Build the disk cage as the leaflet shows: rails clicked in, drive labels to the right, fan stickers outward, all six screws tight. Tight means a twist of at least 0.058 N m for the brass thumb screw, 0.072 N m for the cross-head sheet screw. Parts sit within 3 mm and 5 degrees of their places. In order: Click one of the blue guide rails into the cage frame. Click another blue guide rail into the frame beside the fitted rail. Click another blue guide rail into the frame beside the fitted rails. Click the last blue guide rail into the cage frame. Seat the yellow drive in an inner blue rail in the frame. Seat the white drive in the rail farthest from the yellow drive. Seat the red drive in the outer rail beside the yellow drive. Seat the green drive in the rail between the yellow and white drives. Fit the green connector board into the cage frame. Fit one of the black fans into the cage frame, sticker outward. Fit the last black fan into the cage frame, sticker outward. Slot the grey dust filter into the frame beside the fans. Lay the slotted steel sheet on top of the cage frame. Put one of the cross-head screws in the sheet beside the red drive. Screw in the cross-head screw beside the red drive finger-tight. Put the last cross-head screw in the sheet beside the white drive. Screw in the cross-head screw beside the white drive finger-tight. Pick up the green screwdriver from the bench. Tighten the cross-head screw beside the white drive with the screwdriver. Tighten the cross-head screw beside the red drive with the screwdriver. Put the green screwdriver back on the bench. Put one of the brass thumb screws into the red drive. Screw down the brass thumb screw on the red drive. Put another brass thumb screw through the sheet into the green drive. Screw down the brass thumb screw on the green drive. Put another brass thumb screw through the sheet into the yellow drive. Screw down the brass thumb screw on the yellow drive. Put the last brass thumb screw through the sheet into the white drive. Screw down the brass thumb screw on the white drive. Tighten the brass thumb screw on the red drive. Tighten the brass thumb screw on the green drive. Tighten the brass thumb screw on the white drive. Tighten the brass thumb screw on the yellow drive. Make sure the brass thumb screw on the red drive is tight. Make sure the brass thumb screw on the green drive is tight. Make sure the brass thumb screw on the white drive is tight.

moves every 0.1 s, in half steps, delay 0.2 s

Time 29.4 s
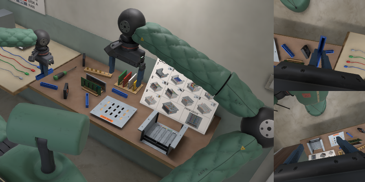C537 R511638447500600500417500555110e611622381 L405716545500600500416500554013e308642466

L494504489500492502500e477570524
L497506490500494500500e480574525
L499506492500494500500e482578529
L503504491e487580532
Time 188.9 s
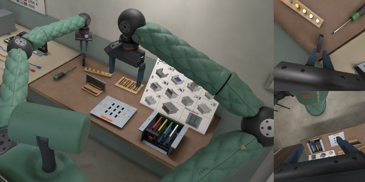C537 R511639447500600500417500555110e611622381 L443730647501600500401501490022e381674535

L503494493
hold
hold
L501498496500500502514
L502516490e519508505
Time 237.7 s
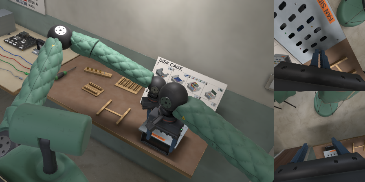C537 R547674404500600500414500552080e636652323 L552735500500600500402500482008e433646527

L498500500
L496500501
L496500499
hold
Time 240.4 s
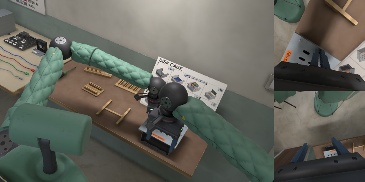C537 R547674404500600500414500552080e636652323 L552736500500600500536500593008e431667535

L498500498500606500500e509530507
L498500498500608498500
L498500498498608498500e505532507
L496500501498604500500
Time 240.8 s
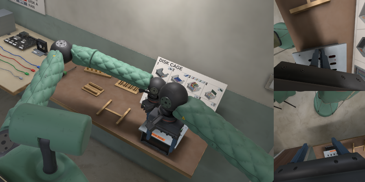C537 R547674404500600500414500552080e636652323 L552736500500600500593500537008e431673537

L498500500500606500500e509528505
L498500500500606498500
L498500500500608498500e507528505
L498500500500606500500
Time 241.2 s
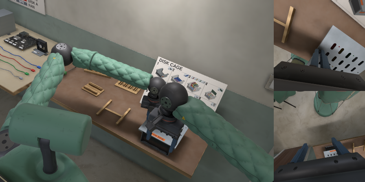C537 R547674404500600500414500552080e636652323 L552737500499600500591501458008e432678538

L498500500500606500500e510524502
L498500500500592498500
L498500500500550498500
L498500500500516500500
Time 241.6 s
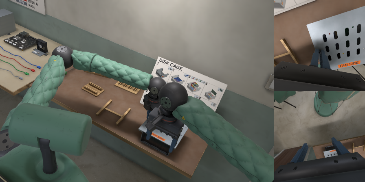C537 R547674404500600500414500552080e636652323 L552737500499600500533500406008e432681539

hold
hold
L498500500500498498510
L498500500500498498507
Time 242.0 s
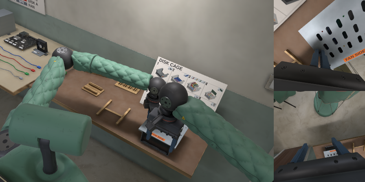C537 R547674404500600500414500552080e636652323 L552737500499600500519500402008e432682539

hold
hold
L498500498500486500500
L498498498500446500500e504494499
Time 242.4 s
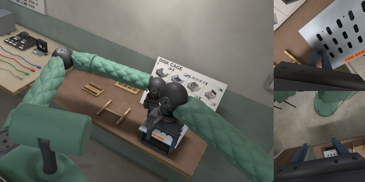C537 R547674404500600500414500552080e636652323 L552737500499600500519500402015e432682539

L496498499500408500500
L496498499500396500500e504488497
L496498499500394500500
L498498498500394500500e505482495
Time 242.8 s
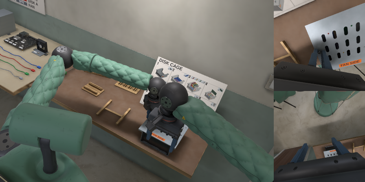C537 R547674404500600500414500552080e636652323 L552737500500600500563500422015e432679538

L498498500500392500500
L498498500500394500500e507484495
L498498498500394500500
L498498498500394500500e507484495
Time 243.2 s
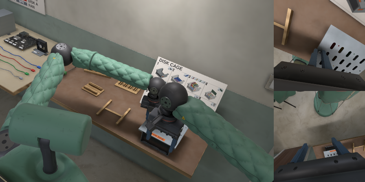C537 R547674404500600500414500552080e636652323 L552737500500600500600500494015e431674537

L498498498500392500500
L498498500500392500500e505482495
L496498501500394500500
L496498501500392500500e507478493
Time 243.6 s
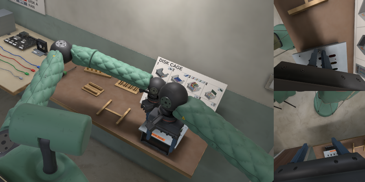C537 R547674404500600500414500552080e636652323 L552737499500600500573500568015e431669536

L498498500500394500500
L498498498500392500500e509476491
L498498498500392500500
L498498498500392498500e508472489
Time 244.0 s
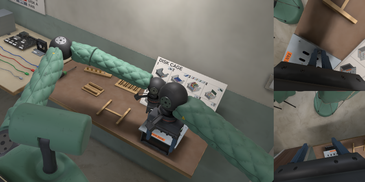C537 R547674404500600500414500552080e636652323 L552737500500600500500500600015e431663534

L498498500500394498500
L498498500500394500500e511476490
L498498500500394500500
L498498500500392500500e512472486
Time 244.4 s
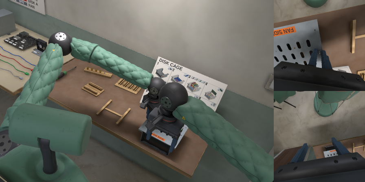C537 R547674404500600500414500552080e636652323 L552737500500600500427500568015e432656531

L496496499500392500500
L496496499500388500500e513466482
L498498500502386500500
L498498500502400500500e515470481
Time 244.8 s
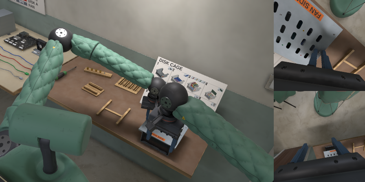C537 R547674404500600500414500552080e636652323 L552737500499600500400499492015e433647528

L498496500500444498500
hold
L496498501
hold
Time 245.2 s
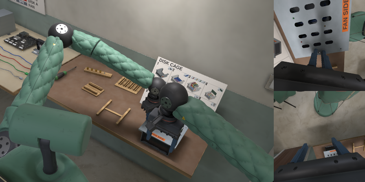C537 R547674404500600500414500552080e636652323 L552737500500600500421500438015e434643525

L498496498500500500485
hold
hold
hold
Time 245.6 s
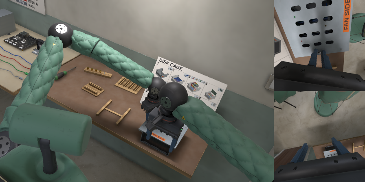C537 R547674404500600500414500552080e636652323 L552737500500600500421500438009e434642525

L498498498500514500500
L498498498500556500500e506526513
L498498498500594500500
L498498498500608500500e502548524
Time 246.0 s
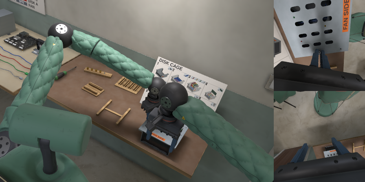C537 R547674404500600500414500552080e636652323 L552737500500600500415500447008e434644526

L498498498500608498500
L498498498500610498500e503546520
L498498498500610500500
L498498498500610500500e504542516
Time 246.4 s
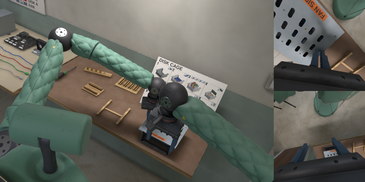C537 R547674404500600500414500552080e636652323 L552737500500600501403500524008e432653530

L498498498498610500500
L498498498500610500500e506540513
L498498498500608500500
L498498498500608500500e508536511
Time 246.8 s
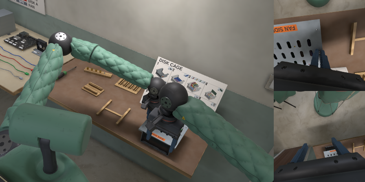C537 R547674404500600500414500552080e636652323 L552737500500600500454500589008e431660533

L498498498500610500500
L498498498500608500500e508538511
L498498498500608500500
L498498498500608500500e507536509
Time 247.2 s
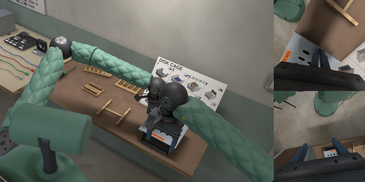C537 R547674404500600500414500552080e636652323 L552737500500600500535500594008e431667535

L498498498500606500500e505530507
L496498499500608500500e509526505
L496498499498608500500
L496498499498606500500e505534507
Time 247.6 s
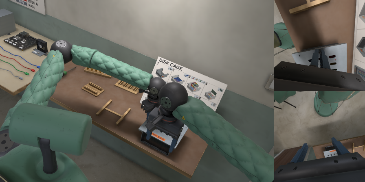C537 R547674404500600500414500552080e636652323 L552737500500600500593500537008e432673537

L498498498500608498500e507528505
L498498498500610498500
L498498498500608500500e509528505
L498498500500608500500
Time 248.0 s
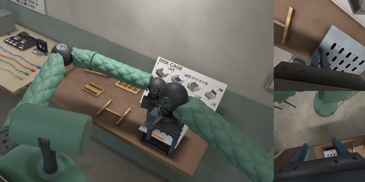C537 R547674404500600500414500552080e636652323 L552737500500600500590500457008e432678538

L498498500500608500500e509522503
L498500500500600500500
L498500498500562500500
hold
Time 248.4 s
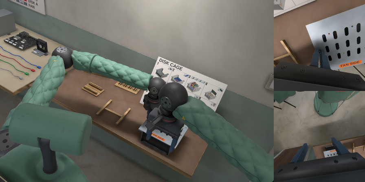C537 R547674404500600500414500552080e636652323 L552737500499600500529500404008e432682539

hold
L498500498500500500500
hold
L498500498500500500510
L498500498500498500507
